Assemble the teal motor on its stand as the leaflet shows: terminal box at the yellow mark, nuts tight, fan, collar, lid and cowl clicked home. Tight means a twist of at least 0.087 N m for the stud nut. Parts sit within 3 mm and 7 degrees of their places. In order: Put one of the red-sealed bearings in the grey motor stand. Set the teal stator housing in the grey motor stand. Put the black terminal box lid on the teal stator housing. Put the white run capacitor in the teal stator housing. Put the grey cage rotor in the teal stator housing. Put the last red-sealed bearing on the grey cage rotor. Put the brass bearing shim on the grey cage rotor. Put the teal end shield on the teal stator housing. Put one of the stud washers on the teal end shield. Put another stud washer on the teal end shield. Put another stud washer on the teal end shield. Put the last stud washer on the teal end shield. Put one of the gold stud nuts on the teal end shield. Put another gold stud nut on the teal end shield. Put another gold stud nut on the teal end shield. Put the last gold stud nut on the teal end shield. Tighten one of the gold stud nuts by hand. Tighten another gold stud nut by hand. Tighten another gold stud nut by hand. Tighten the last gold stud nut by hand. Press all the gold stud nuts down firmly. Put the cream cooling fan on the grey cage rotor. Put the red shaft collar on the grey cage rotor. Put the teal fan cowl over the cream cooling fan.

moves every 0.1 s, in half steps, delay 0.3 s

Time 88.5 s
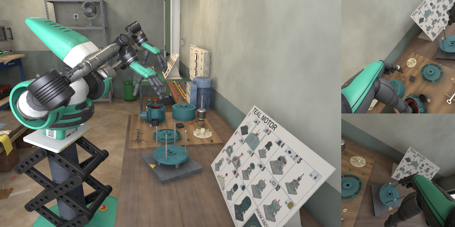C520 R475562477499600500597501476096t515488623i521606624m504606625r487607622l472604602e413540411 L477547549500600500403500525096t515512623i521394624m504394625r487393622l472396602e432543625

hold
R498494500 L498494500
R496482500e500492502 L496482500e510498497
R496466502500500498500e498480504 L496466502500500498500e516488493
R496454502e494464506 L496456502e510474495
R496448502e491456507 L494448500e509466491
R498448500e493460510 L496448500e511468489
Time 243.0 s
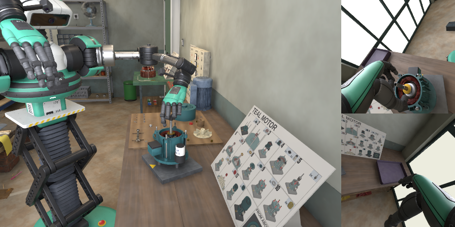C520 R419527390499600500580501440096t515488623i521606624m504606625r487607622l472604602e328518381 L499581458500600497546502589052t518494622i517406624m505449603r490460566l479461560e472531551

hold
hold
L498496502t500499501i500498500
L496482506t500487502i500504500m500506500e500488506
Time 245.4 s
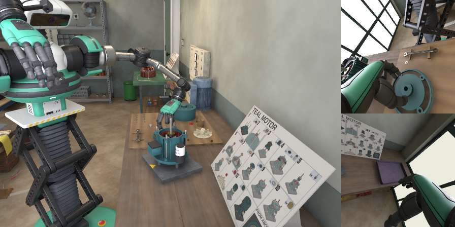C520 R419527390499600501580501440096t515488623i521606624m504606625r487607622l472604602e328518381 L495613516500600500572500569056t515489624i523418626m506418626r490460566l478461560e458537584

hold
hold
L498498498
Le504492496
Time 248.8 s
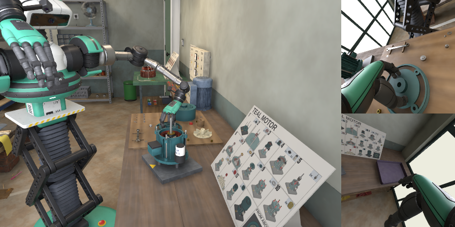C520 R419527390499600501580501440096t515488623i521606624m504606625r487607622l472604602e328518381 L497622542499600501572500569056t515489624i523418626m506419625r490460566l478461560e453536590

Lt500496500m500505500
Lt500496500i500506500m500505500
Lt500496500i500506500m500505500
Lt500496500i500506500m500505500
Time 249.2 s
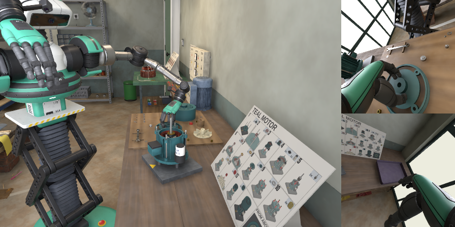C520 R419527390499600501580501440096t515488623i521606624m504606625r487607622l472604602e328518381 L497621542499600500572500569045t515483624i523424626m506423625r490460566l478461560e453536590

Lt500496500i500501500m500505500
Lt500495500m500505500
Lt500494499i500505499m500503499
Lt501485497i499511498m500507498r500500497l501500498
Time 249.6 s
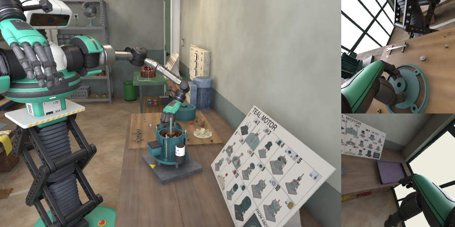C520 R419527390499600501580501440096t515488623i521606624m504606625r487607622l472604602e328518381 L497621542499600500572500569036t515480625i524429626m506428625r490460566l478461560e453536590

Lt502476493i498516496m499511496
Lt502475493m499512496r500500497l501499497
L500494502t502474492i498517495m499514495r500500497l501500497
L500484500r500500497
L502470498r500500497l500500498
L500460498m500512496r500500497l500500498
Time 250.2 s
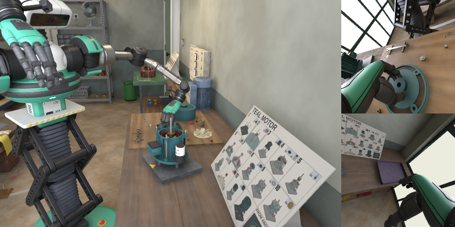C520 R419527390499600501580501440096t515488623i521606624m504606625r487607622l472604602e328518381 L497621542499600501572500569032t515477624i524431626m506430625r490460563l479460557e453536590

L500458500
L500464500i498515496r500499497l500499498
L500478500
L500492500500500500500
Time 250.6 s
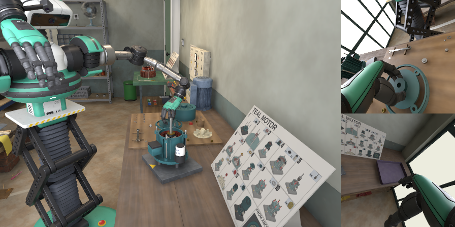C520 R420527390499600500580501440096t515488623i521606624m504606625r487607622l472604602e328518381 L497615542499600501572500569032t515477624i524432626m506430625r490460559l479461554e452535592

L500498500r499499499l500499498
hold
hold
Lr500499499
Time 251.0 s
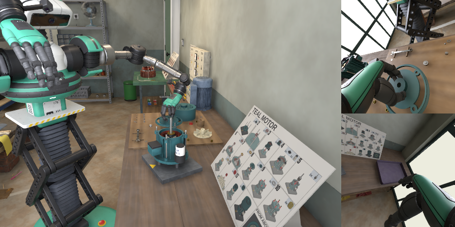C520 R420527390499600500580501440096t515488623i521606624m504606625r487607622l472604602e328518381 L497612542500600501572500569032t515477624i524432626m506430625r491459557l479459552e451534593

L498486498
L498466496
L501442486
L502422470500496500500
L501416450500494500500
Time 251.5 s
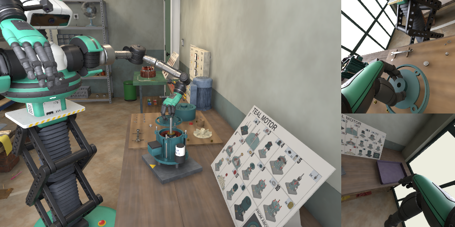C520 R420527390499600500580501440096t515488623i521606624m504606625r487607622l472604602e328518381 L497610542500600501572500569032t515477624i524432626m506430625r490458556l478459551e450534593

L501422430500492500500
L500434414500490500500
L502444406500488500500
L502452402498488500500e534490464
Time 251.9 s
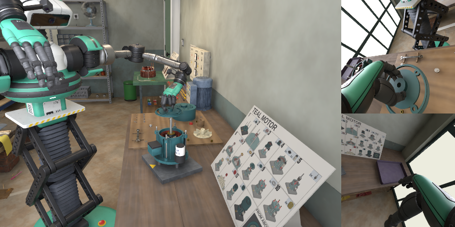C520 R419527390499600500580501440096t515488623i521606624m504606625r487607622l472604602e328518381 L497594534500600500570500571032t515477624i524432626m506430625r490458556l478459551e450533594

L501456400498488500500
L501456400498488500500
L501460400498488500500
L503458400498488500500
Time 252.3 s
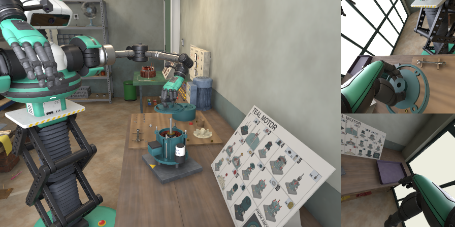C520 R420527390499600500580501440096t515488623i521606624m504606625r487607622l472604602e328518381 L498582513500600500564500577032t515477624i524432626m506430625r490458556l478459551e456532587

L503458400498488500500
L501456400498488500500
L501458400500488500500
L501462400500488498500e523478427
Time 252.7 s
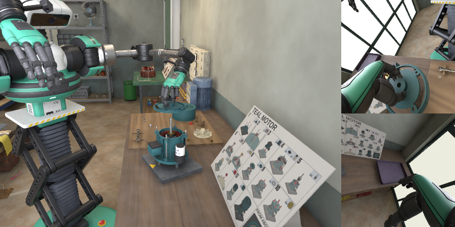C520 R419527390499600500580501440096t515488623i521606624m504606625r487607622l472604602e328518381 L498574491499600500556501583032t515477624i524432626m506430625r490458556l478459551e464530576

L501472400498488498500e519478425
L502488416498490498500
L500512446498494498500
L500520474498496500500
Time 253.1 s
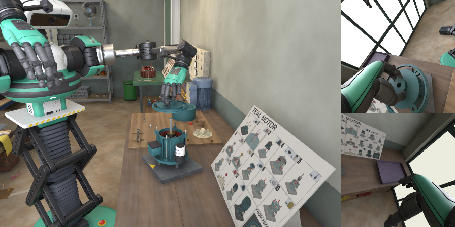C520 R420527390499600500580501440096t515488623i521606624m504606625r487607622l472604602e328518381 L499565468499600500549501587032t515477624i524432626m506430625r490458556l478459551e470526560

L501510492
hold
hold
hold
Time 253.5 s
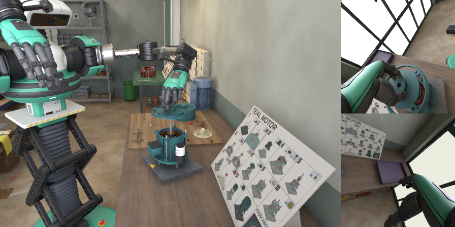C520 R420527390499600501580501440096t515488623i521606624m504606625r487607622l472604602e328518381 L499568458498600499545501589032t515477624i524432626m506430625r490458556l478459551e472526550

hold
L502506498
L504516494502500498500
L504522496
L500524498t503474492i497516495r500499500
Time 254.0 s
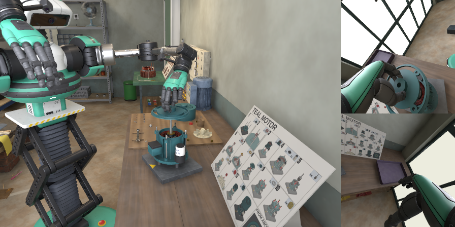C520 R419527390499600501580501440096t515488623i521606624m504606625r487607622l472604602e328518381 L499568458499600499545502589032t515477624i524432626m506430625r490458556l478459551e472526550

L498526500
L498528502
L500528502
L500524500
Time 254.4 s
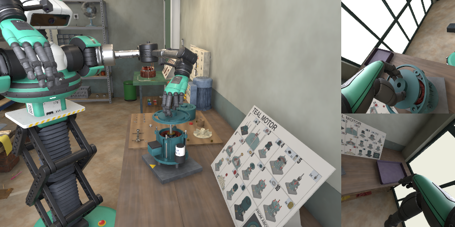C520 R420527390499600501580501440096t515488623i521606624m504606625r487607622l472604602e328518381 L500572457499600500545500590032t515477624i524432626m506430625r490458556l478459551e472528549

L500514500
hold
hold
hold
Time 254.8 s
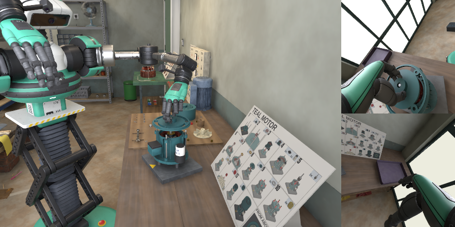C520 R419527390499600500580501440096t515488623i521606624m504606625r487607622l472604602e328518381 L500579457499600500545500589032t515477624i523432626m506430625r490457556l478459551e472531549

L498500498502502502500
L498504498502504502500
L498512500e500498496
L500522500
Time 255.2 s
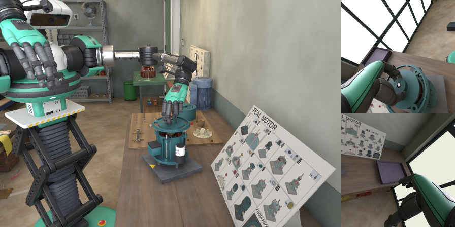C520 R419527390499600500580501440096t515488623i521606624m504606625r487607622l472604602e328518381 L500580457499600500545500589032t516477624i523432626m506430625r490457556l478459551e472531549

L500526500
L498526500
L500526500t501473492
L500532500
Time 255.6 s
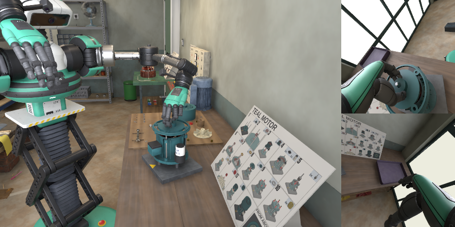C520 R419527390499600500580501440096t515488623i521606624m504606625r487607622l472604602e328517381 L499583457499600501546500589032t516478624i523432626m506431625r490457556l478459551e472531548

L502514498
hold
hold
hold
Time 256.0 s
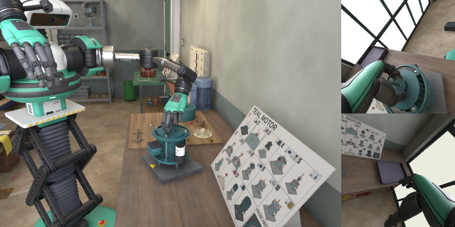C520 R420527390499600501580501440096t515488623i521606624m504606625r487607622l472604602e328518381 L499589457498600501546500589032t515479624i523433625m506431625r490457556l478459551e472534548

L500502498t501479494i499511497m500508497
Lt500493499i500504499m500503499
Lt500501500i500499500m500499500
Lt500501500i500498500
Lt500501500i499498500m500498500
Lt500501500i500497500m500497500
Lt500504500i500493500m500493500r500501501l500501501
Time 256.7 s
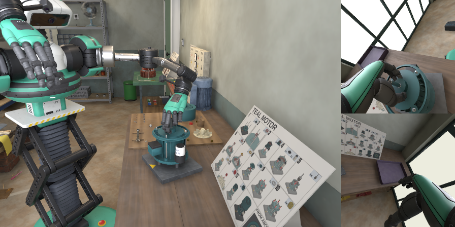C520 R419527390499600500580501440096t515488623i521606624m504606625r487607622l472604602e328518381 L499589457499600501546500589034t515480625i524432625m506431625r490457556l478459551e472534548

Lt499506500i500489500m500492500r500500503l501502503
Li500489500r500501504l500502505
L500502502t499504500i500492500m500495501r500503504
L500500502m501497501r500502506l500500502
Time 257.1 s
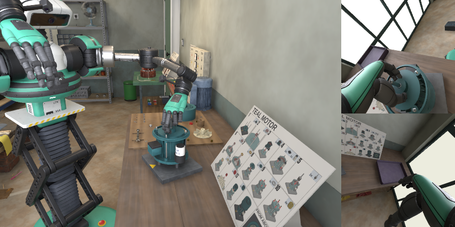C520 R419527390499600500580501440096t515488623i521606624m504606625r487607622l472604602e328518381 L499589457499600501546500589039t516482625i523429625m506428625r490457556l478459551e472534547

L500488502i501500500m501497501l500499503
L500474500t500499500i500503500
L502466500t500498500i500504500m500501500r500500502
L500466500t500497500l501500501
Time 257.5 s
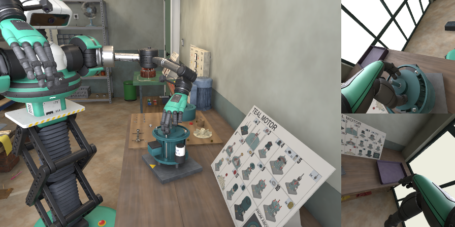C520 R419527390499600501580501440096t515488623i521606624m504606625r487607622l472604602e328518381 L499589457499600501546500589053t515487625i523418625m506422625r490460562l478461556e472534548

L500478500r500500501
Ll500500501
Ll500501501
hold
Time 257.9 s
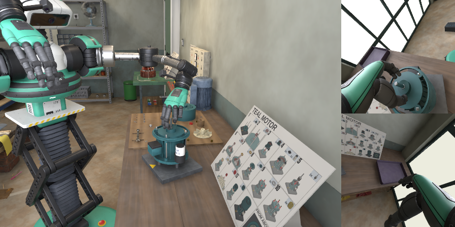C520 R419527390499600501580501440096t515488623i521606624m504606625r487607622l472604602e328518381 L499583457499600501546500589050t515486625i524421625m507421626r490460565l478460558e472532548

hold
Lt500503500i499496501m499505498
Lt500511501i497487501m499521487
Lt500521500i495479500m499533468
Lt500524499i494478498m500528458
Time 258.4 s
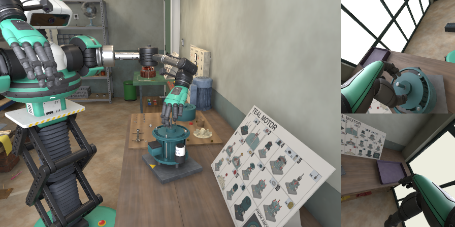C520 R419527390499600501580501440096t515488623i521606624m504606625r487607622l472604602e328518381 L500582457499600501546500589049t515485625i523421625m506421626r490460566l478461559e472532548

Lt500517498i494486497m501515466
Lt500509498m501501482
Lm501501492
Lm500500495
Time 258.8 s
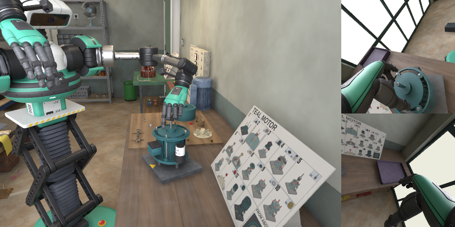C520 R419527390499600501580501440096t515488623i521606624m504606625r487607622l472604602e328518381 L500582457499600501546500589065t515506624i518397625m505455588r490460566l478461559e472532548

hold
hold
L498490502t500492501i500503501
L494484504t500486501i500509501e500486506
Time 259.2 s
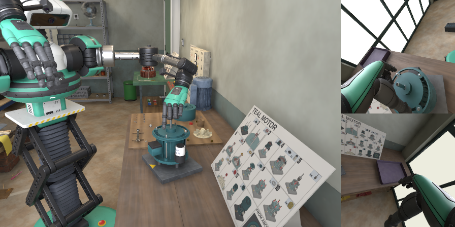C520 R419527390499600501580501440096t515488623i521606624m504606625r487607622l472604602e328518381 L500582457499600501546500589071t515512623i515396624m506456575r490460566l478461559e472532548

L481484509t500485500i500512501
L469492516t500488495i500511498
L458504523500498500500t500488488i500510491
L452514527t501489484i500511484
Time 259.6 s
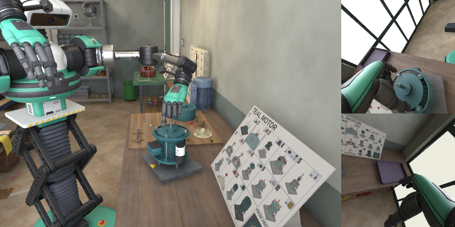C520 R419527390499600501580501440096t515488623i521606624m504606625r487607622l472604602e328518381 L499580457499600501546500589058t515502624i515403626m506456574r490460566l478461559e472530548

L450524527500498500500t501491487i501511484
L450528525t501489492i501510490
L452530527500498500500t501489497i502510496
L454532529t501489499i501510499
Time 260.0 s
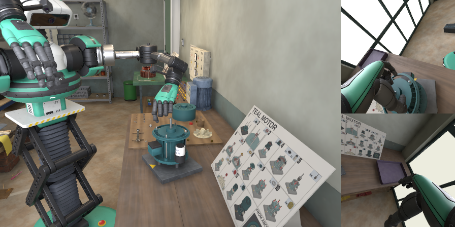C520 R419527390499600501580501440096t515488623i521606624m504606625r487607622l472604602e328518381 L489581462499600501545500589034t516487611i515419614m506456574r490460566l478461559e471530557

L458532531500498502500t500501500i500501500e485502541
L462534534t500498499i501504499m500500498r500500498l500500499
L465534538498498500500t500503500i501504500m500501500r500500501l501500500
L469534542500496500500t500498500i500505500m500500501r500500501
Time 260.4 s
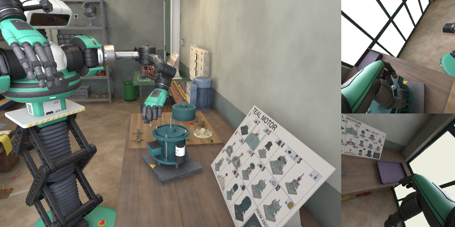C520 R419527390499600501580501440096t515488623i521606624m504606625r487607622l472604602e328518381 L479588468500600501544499590016t517474606i517431607m506456574r490460566l478461559e468532566

L475534544t501497501m500500501r500500501l500500501
L479534547500498500500
L487534549t500497500
L491534551500498500500t500496498i501506498m500500499r500500499l500500499
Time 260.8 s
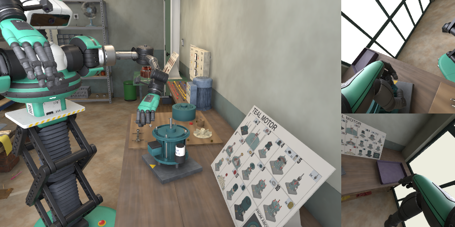C520 R419527390499600501580501440096t515488623i521606624m504606625r487607622l472604602e328518381 L472596477500600501542500591015t517476606i517434607m506457574r490460566l479461559e464533575

L497532552t500499499i500501500m500500501r499500500l501500500
L499532552500498500500t500498499i500502499m500500499
L501534550t500501501i499497501m500500501
L501536548500498500500i500498501
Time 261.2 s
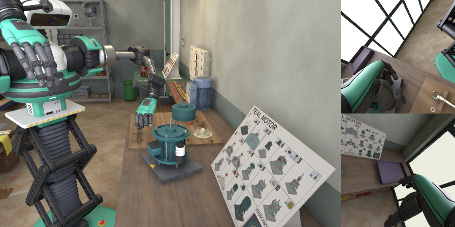C520 R419527390499600501580501440096t515488623i521606624m504606625r487607622l472604602e328518381 L469604488500600500540500592009t517471606i518437607m506457574r490460566l478461559e458535584

L501538546r501500500
L501540542500498500500
L500538532
L501536522
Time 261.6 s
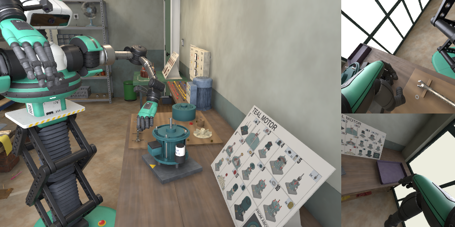C520 R419527390499600501580501440096t515488623i521606624m504606625r487607622l472604602e328518381 L470612499500600500539500592010t517471606i518435608m506457574r489460566l479461560e452535591

L501530512
L500522506
L500510502
hold
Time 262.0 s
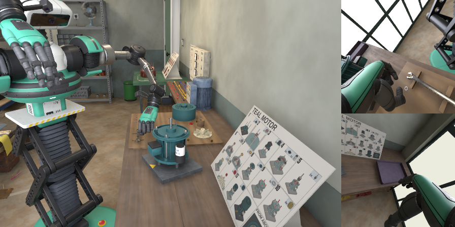C520 R419527390499600500580501440096t515488623i521606624m504606625r487607622l472604602e328518381 L470620505500600500538500592011t517471606i518435608m506457574r490460566l479461560e450535594

hold
L500512498500498500500
L498526498
L498532500
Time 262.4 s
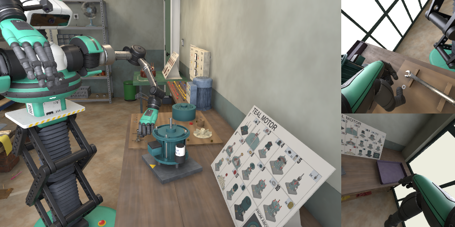C520 R419527390499600500580501440096t515488623i521606624m504606625r487607622l472604602e328518381 L470622506500600500538500592011t517471606i518435608m506457574r490460566l479461560e450536594

L500532500
L500526500
L500516500
L500508500
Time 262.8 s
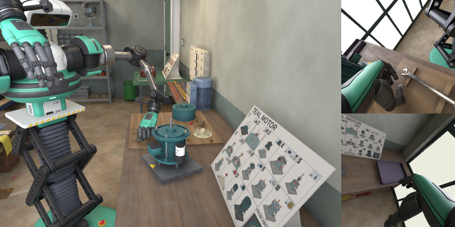C520 R419527390499600500580501440096t515488623i521606624m504606625r487607622l472604602e328518381 L470628505500600500538500593011t517471606i518435608m506457574r490460566l479461560e452537592

hold
hold
hold
Lt500495500i500504500
hold
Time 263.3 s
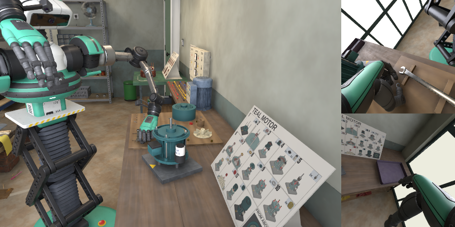C520 R419527390499600500580501440096t515488623i521606624m504606625r487607622l472604602e328518381 L470631505500600500538500593011t517471606i518435607m506457574r490460566l479461560e453538591

Li500504500
Li500504501
Li500504501
Lt500499500i500504500
L500502502t500498500i500505500
